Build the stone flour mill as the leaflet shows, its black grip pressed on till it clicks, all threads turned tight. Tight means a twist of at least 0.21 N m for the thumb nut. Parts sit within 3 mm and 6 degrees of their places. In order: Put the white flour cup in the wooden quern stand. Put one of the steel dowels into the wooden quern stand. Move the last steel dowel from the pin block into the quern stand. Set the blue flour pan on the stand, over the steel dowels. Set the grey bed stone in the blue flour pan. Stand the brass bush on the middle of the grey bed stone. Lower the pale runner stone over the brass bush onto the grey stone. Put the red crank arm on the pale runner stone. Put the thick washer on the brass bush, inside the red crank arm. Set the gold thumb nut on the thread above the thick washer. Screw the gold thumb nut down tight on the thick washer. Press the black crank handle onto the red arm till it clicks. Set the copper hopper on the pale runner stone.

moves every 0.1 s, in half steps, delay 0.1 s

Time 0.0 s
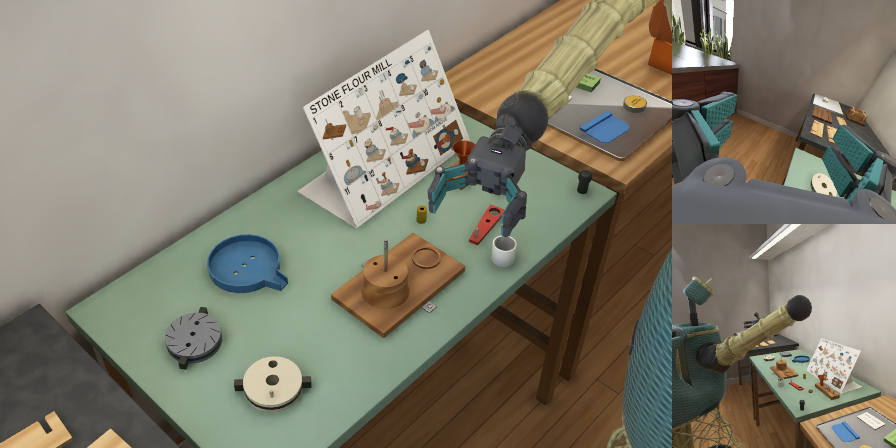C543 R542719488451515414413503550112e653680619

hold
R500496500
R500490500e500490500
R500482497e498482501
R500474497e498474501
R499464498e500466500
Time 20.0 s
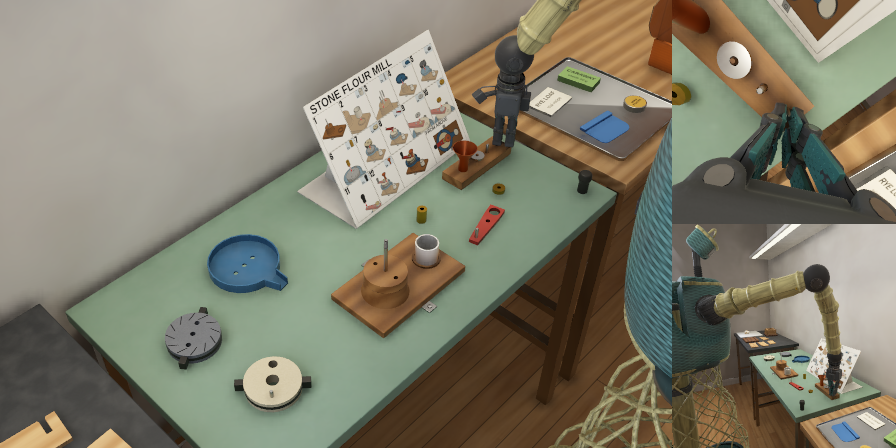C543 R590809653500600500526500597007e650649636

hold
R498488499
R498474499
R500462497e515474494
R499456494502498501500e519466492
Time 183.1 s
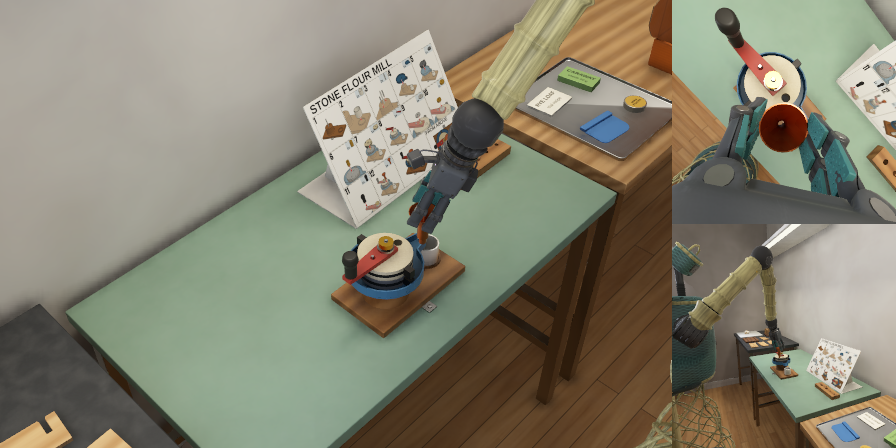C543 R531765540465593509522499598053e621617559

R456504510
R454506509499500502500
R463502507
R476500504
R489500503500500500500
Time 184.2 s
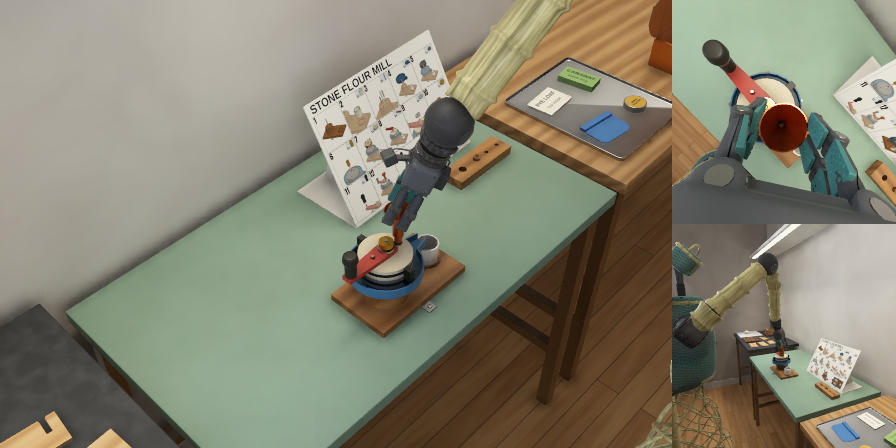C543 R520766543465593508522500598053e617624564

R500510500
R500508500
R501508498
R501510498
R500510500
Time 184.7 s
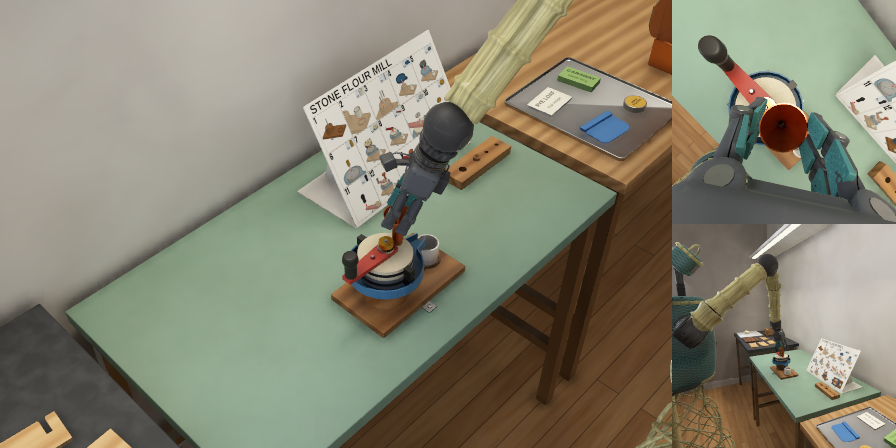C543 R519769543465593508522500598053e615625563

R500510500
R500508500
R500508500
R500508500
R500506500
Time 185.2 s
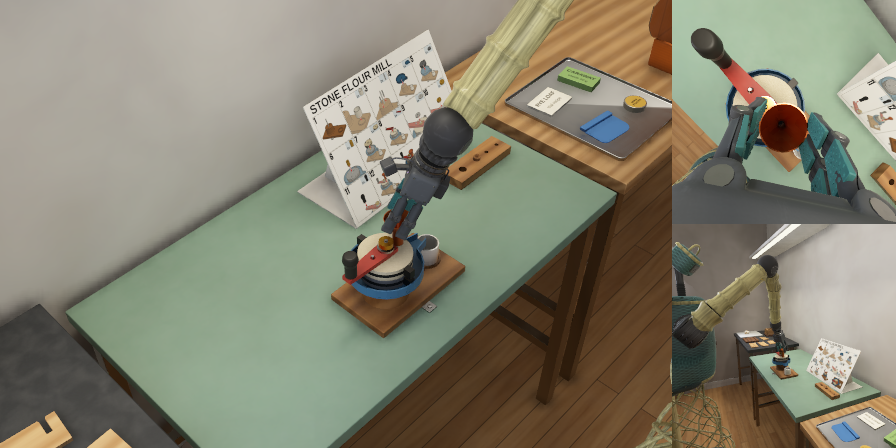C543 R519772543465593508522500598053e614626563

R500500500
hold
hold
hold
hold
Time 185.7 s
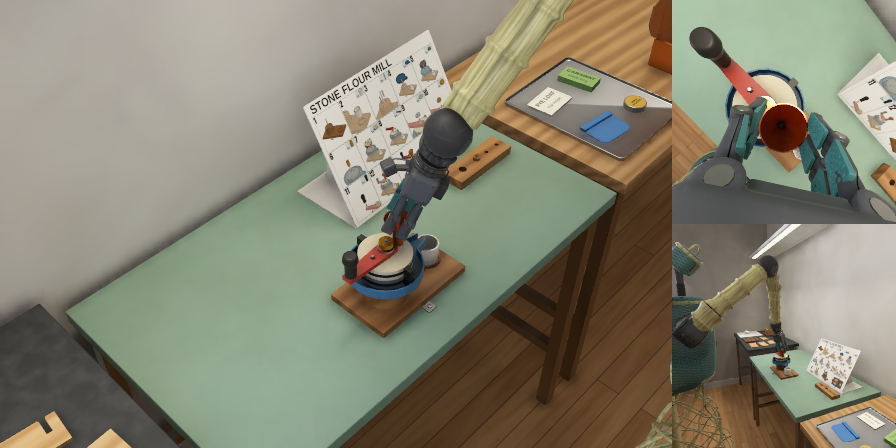C543 R519772543465593508522500598053e614626563

hold
R501500498500500500523
hold
hold
hold
hold
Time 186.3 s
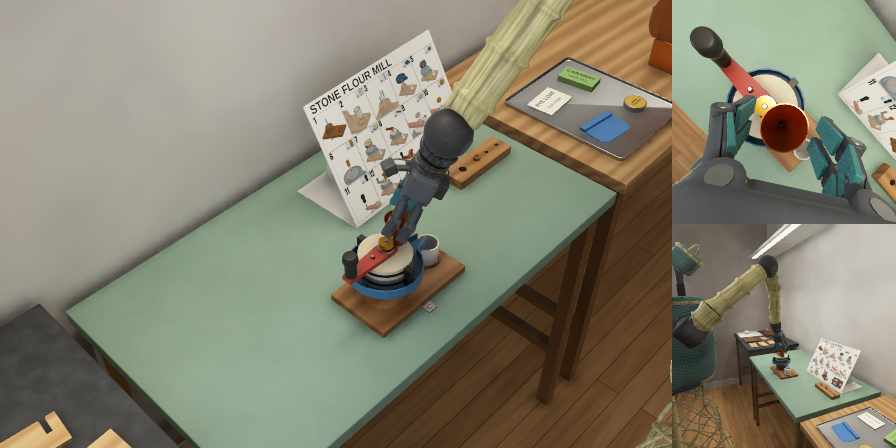C543 R520772543465593508522500598077e614626562

hold
R507480497
R515458495
R522438495500502500500
R528430494501504498517
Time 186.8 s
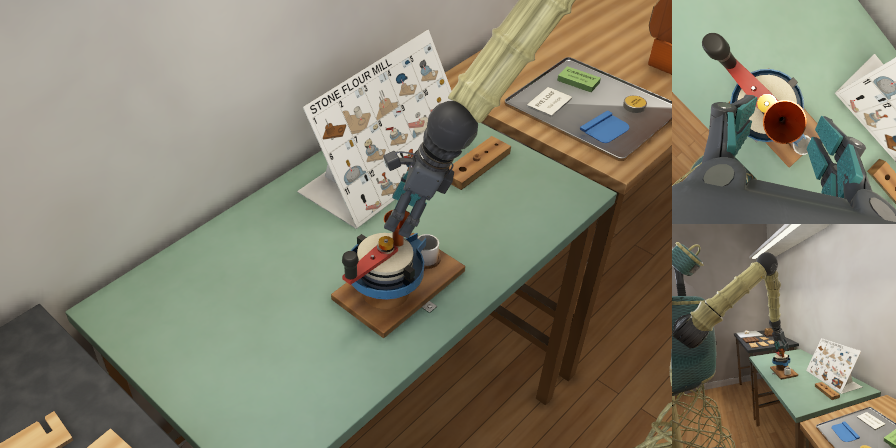C543 R522764542465593508523500597077e620621563

R537426490499504497500
R546428486499504497535
R553442486
R552458485498502499500e550462491
R538478488e532474489
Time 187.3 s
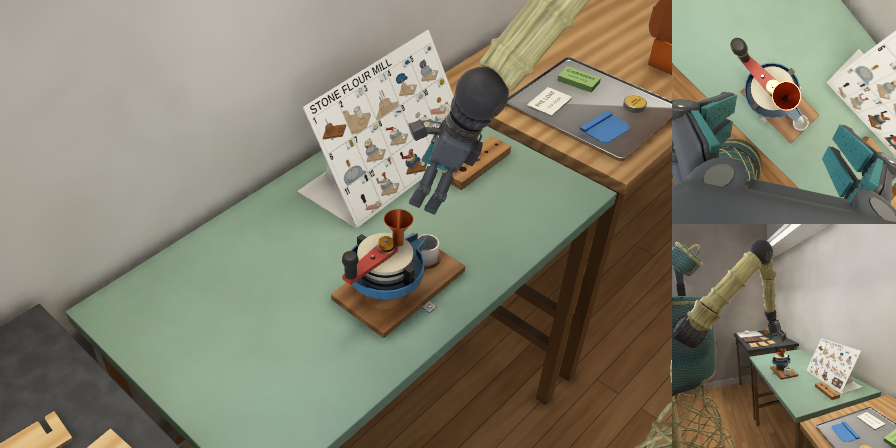C543 R535747539466594509526500597112e636610563

R524492491501502498500e518486494
R512500496e507496500
R504500500e503500502
Re501500503
hold
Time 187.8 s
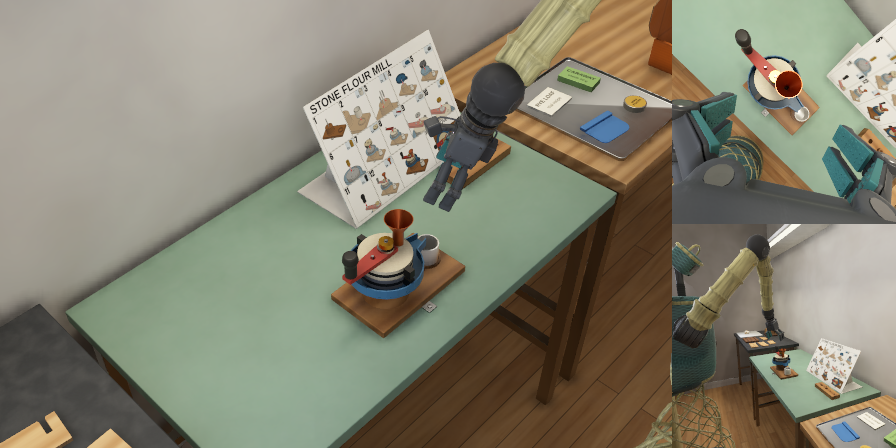C543 R538745538467594510527500596112e639608563

hold
hold
hold
hold
hold
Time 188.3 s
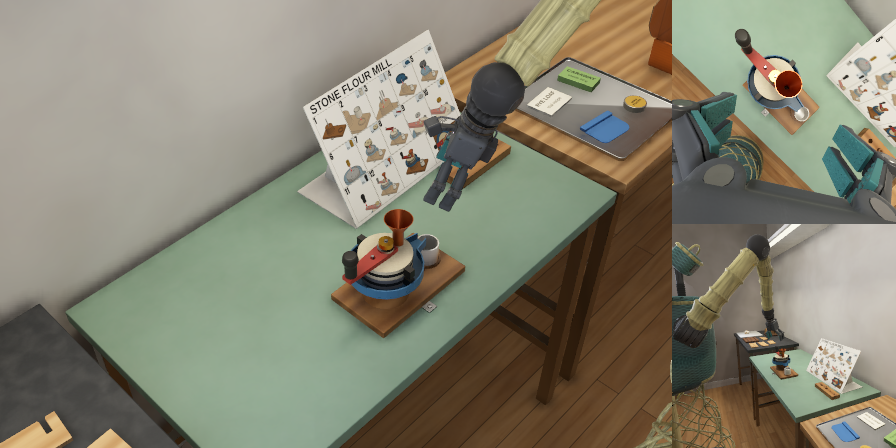C543 R538746538467594510527500596112e639608563

hold
hold
hold
hold
hold
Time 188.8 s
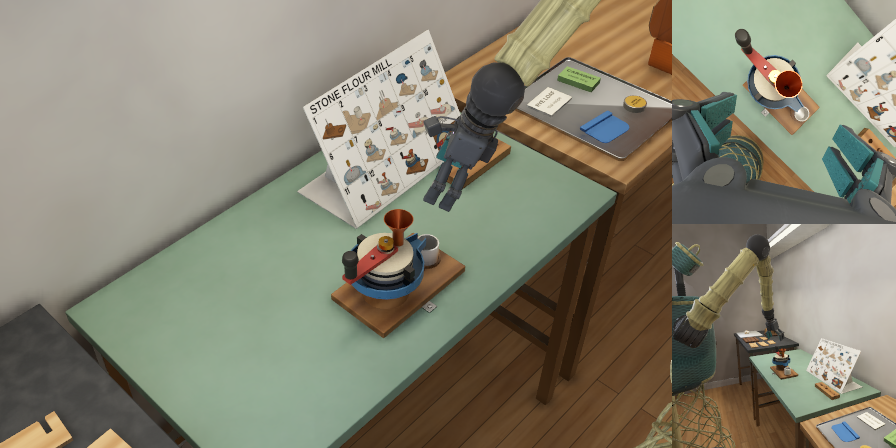C543 R538746538467594510527500596112e638608563

done
